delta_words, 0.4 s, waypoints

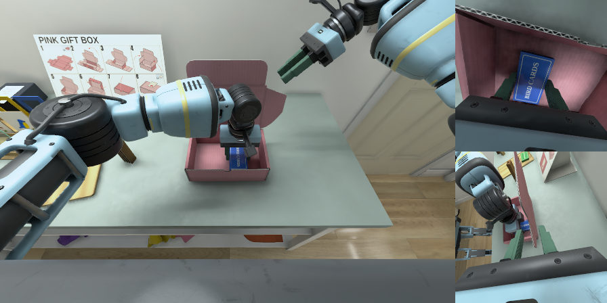R 149 237 431, -70 70 -10, -2 12 99, 32. L 34 461 329, 0 100 -1, -100 0 -1, 57. Base. Head 0 53. Camera 1285, 0 80 60, 100 0 0

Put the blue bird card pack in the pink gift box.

R right 0 tipaway 0 L left 1 down 5 tipaway 0 open 13 B500500500
